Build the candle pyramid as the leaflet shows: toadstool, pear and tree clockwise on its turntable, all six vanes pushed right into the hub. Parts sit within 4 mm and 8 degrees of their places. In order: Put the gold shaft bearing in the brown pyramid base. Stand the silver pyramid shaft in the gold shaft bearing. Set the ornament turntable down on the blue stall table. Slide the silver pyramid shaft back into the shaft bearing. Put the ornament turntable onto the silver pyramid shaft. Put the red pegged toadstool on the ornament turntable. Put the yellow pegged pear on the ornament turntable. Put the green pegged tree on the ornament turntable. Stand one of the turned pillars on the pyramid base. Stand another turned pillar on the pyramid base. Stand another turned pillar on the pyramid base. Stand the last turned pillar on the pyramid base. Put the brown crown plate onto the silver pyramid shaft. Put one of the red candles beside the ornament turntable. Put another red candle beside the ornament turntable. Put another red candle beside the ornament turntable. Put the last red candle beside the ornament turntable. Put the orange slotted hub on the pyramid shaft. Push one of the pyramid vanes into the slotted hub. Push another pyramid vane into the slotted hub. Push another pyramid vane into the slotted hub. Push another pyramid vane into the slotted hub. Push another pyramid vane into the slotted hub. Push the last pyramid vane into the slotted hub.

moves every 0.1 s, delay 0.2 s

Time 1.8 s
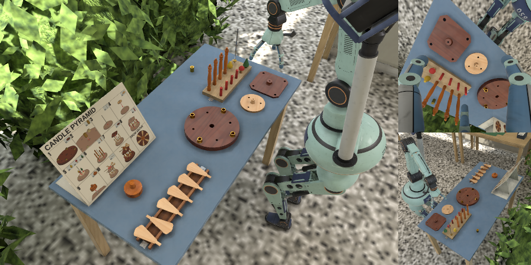C549 R580734572500600500459500409142t500418647i571541647m429541647e628628514

hold
B503503497
B512509491
B523517482
B533523475
B538527471
B538528471
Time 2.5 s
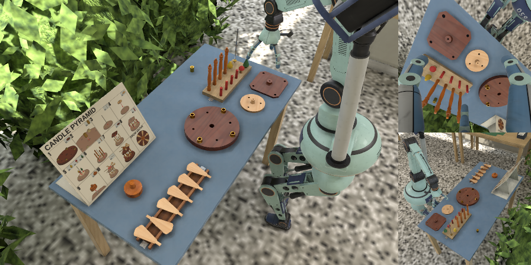C549 R573734573500600500455499411142t500418647i571541647m429541647e617628512

B534525474
B526519480
B515511488
hold
hold
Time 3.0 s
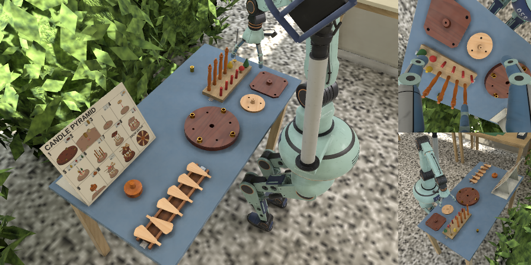C549 R558735574500600500447500415142t500418647i571541647m429541647e598628510

hold
hold
hold
hold
hold
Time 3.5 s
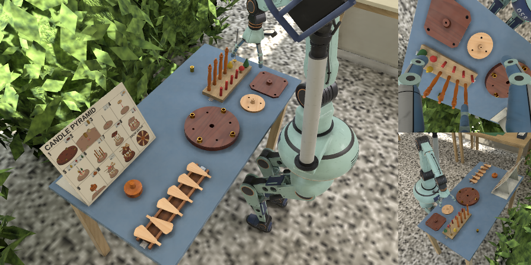C549 R559734574500600500447500415142t500418647i571541647m429541647e598628510

R492496503500499500500t500509500i492495500m508495500
R482492506t500512500i490494500m510494500
R470491512500498500500t500511500i490495500m509495500
R459490517500496500500t500508499i491495499m509495499
R452493522500496500500t500506500i491495500m509495500
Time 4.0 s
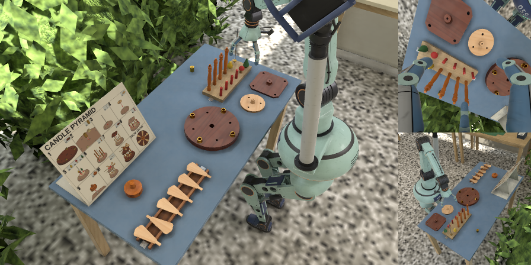C549 R552732577500600500449500414125t500429647i561535647m439535647e596629513

R448498526500496500500t500505500i491494500m509495500
R448505528500495501500t500506500i490494500m510494500
R449511529500495501500t500507500i490494500m510494500
R451517530500495501500t500508500i490495500m510494500
R454523530500495501500t500508500i490494500m510494500
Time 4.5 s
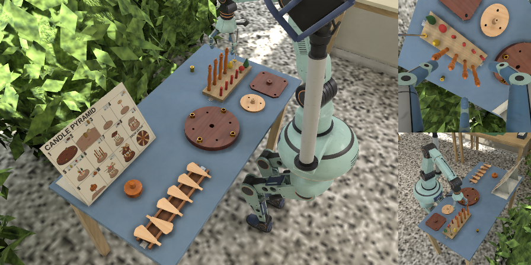C549 R524732590501600499456500410097t500439647i547527647m453527647e579639530

R457530530501495501500t500508500i490494500m510494500
R461535530501495501500t500508500i490494500m511494500
R465539529501495501500t500508500i489494500m511494500
R470543528501496501500t500511500i489494500m511494500
R474548527501496501500t500512500i490494500m510494500
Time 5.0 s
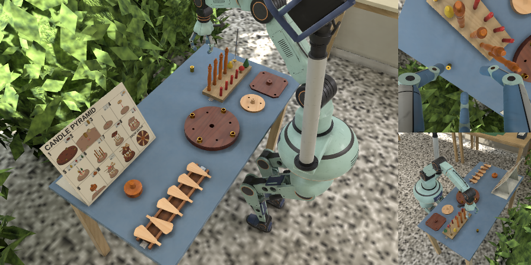C549 R501748605501600499465499406066t500452647i532519647m468519647e561661547

R478550525500497501500t500512500i495497500m505497500
R485548521500498501500t500512500i496498500m504498500
R491543517501498501500t500504500i498499499m503499499
R495531511t500508497i488493495m512493495
R498521506t500505500i499500500m501500500
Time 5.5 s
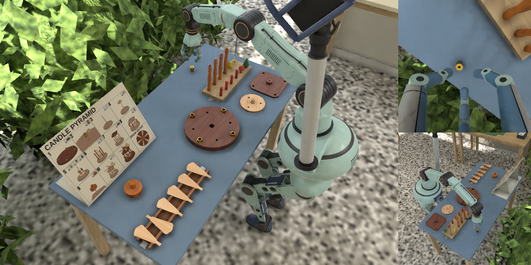C549 R491773616501600499470499404040t500469647i523513647m477513647e551689559

R500512502t500508498i492496497m507496497
R501507500t500513495i487492493m513492493
R500503500t500500501i504502502m495502502
Ri509505504m491505504
Ri512507505
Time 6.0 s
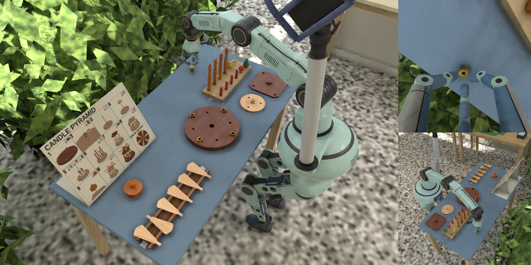C549 R490779618501600499471499404014t500481643i511506642m489506642e550693560

hold
hold
hold
R500509501
R500517502
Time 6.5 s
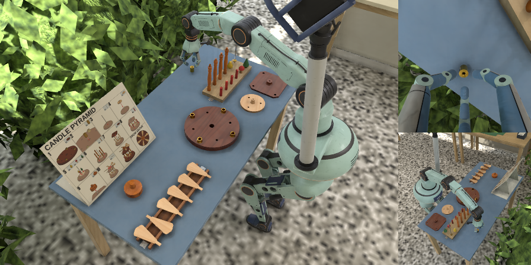C549 R490780618500600499471500404036t500474647i523513647m478513647e550693560

R500518501
R500513500
R500506500
R500502500
hold
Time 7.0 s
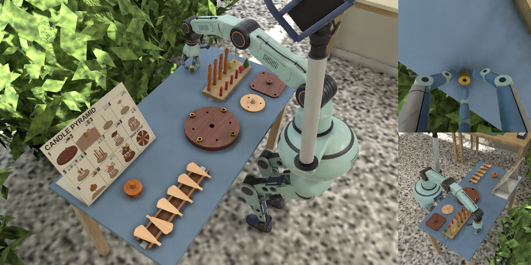C549 R490786618500600499471500404036t500474647i523513647m478513647e549697561

hold
Rt500506500i495497500m505497500
hold
Rt500506500m505497500
Rt500506500i495497500m505497500
Rt500505500i495497500m505497500
Rt500506500i495497500m505497500
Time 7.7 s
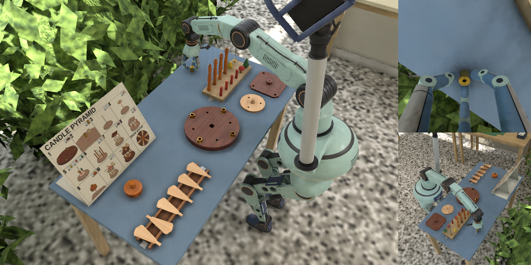C549 R490787618500600499470500404025t500480647i518510647m482510647e549697561

Rt500501499i499499499m502499499
Rt500506496i492495495m509495495
Rt500512493i485491491m516491490
Rt500516492i480489488m520489488
R500499500i481489489
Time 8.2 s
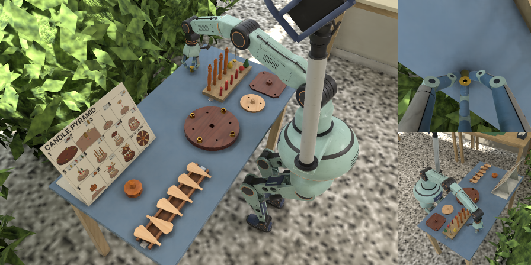C549 R490787618500600499470500404017t500484646i515508646m486508647e549697561

R500493500m518489489
R500488500
R500485500
R500486500
R500491500
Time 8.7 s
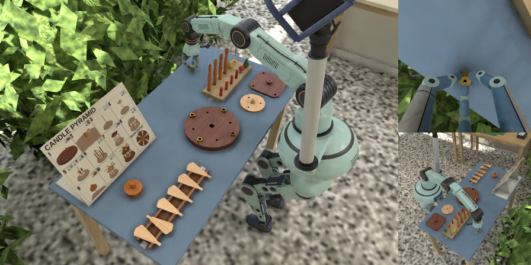C549 R490783618500600499470500404016t500485646i514509646m487508646e550695560

R500497500
hold
hold
hold
R500491496
R501482489
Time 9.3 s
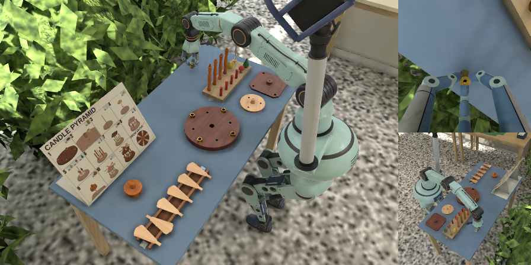C549 R490780618500600499470500404016t500485646i514509646m487508646e550694560

R501477472500498500500
R503478456500497500500
R504482444500496500500
R506486439500494500500
R508490437499493499500i482488489m518490489
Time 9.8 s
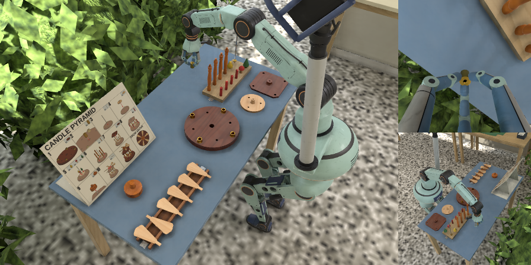C549 R491771604500600500473500404016t500485646i514509646m486508646e552672549

R510493438499493499500
R511496438499492500500
R512497437499491500500
R513499438499491499500
R514501438499490499500
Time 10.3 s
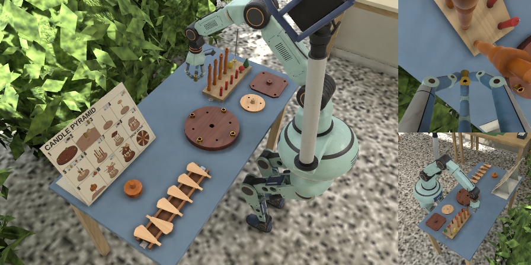C549 R497767573500600500485500401016t500485646i514509646m487508646e557655535

R516503438499489499500
R517504440499490499500
R518506440499489500500
R518509441499488500500
R518513445499488499500
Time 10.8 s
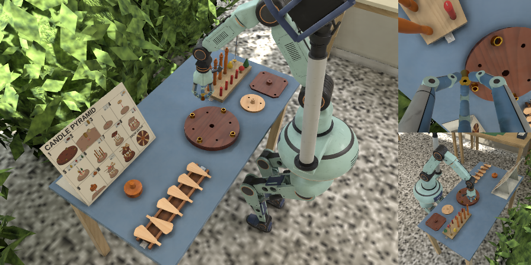C549 R507769537501600500506500400016t500485646i514509646m487508646e565643518

R515515454499490499500i482487488
R510516468499493500500
R505516482499496500500
R502512493
R501507498
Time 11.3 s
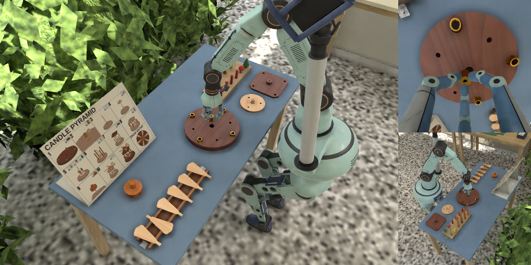C549 R516776513501600500523500403016t500485646i515508646m487508646e564642511

R500503500
hold
hold
hold
hold
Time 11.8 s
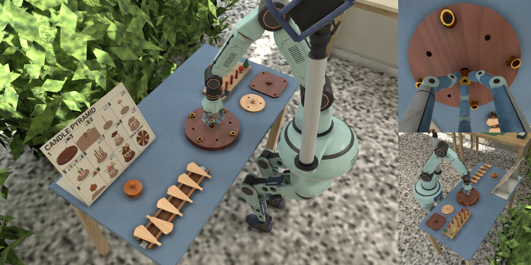C549 R516779512501600499524499403016t500485646i515508646m487508646e562643511

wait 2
R500502500
R501504500501500500500
R501505500
R500505500
R500505500
R500506500
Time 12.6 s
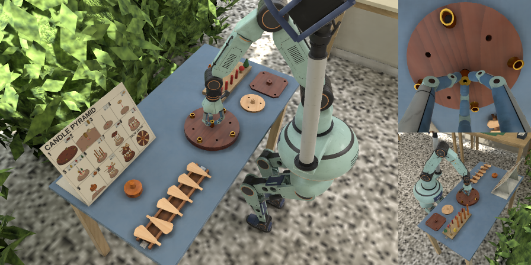C549 R516781512501600500524500403016t500485646i515508646m487508646e561644511

R500507500
R500506500
R500504500
hold
hold
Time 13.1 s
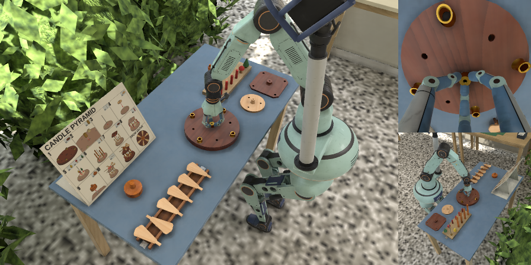C549 R516784512501600500524500403016t500485646i515508646m487508646e559646512

R500500500
Ri482487488m517489490
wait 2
Rt500508497i491493495m509495496
Rt500501500i499500500m500501500
Rt500498500i502501500m498501500
Rt500496500i503502500m497502500
Rt500491499i507504499m492504499
Rt500491500i507504500m492504500
Rt500495500i505503500m494503500
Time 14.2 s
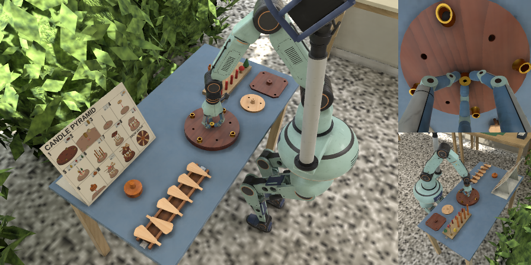C549 R516784512501600500524500403025t500479646i518510646m483510646e558646512

hold
Rm500501500
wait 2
R500491500
R501481502
R505471511500503500500
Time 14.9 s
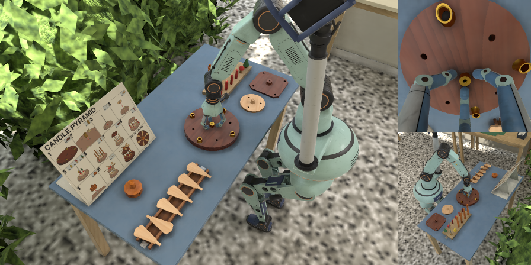C549 R516784512501600500524500403036t500474646i523513646m478513646e558646512

R509465522500506500500
R512462534500508500500
R514465542500510500500
R515468548500512500500
R515471550500513499500
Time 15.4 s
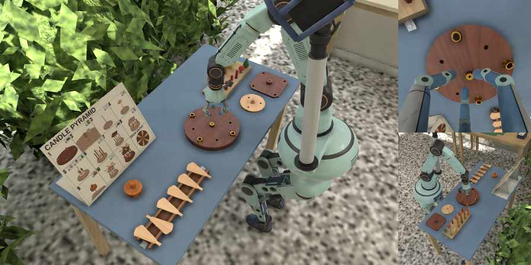C549 R520767524500600500514500401036t500474646i523513646m478513646e575636514

R515472551500513499500
R515474553501513499500
R516475554501513499500
R516476554501513499500
R515478555501513500500
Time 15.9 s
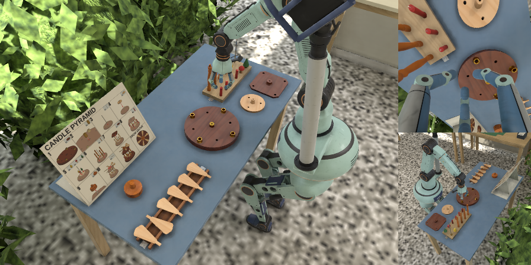C549 R527751551500600499491499400036t500474646i523513646m478513646e585633517

R515479555501514500500
R516479555500514499500
R516479555500514499500
R516481555501514500500
R517482555501514500500
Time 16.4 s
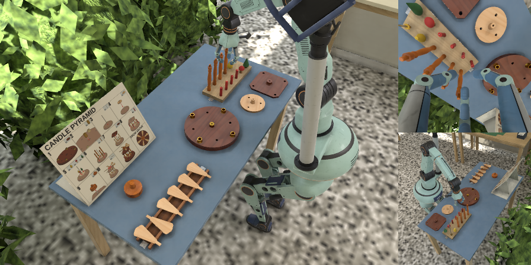C549 R535739581500600498466499406036t500474646i523513646m478513646e585635525

R517483554501514499500
R516485555501515499500
R517488557501515500500
R517493556501515500500
R515505548501514500500
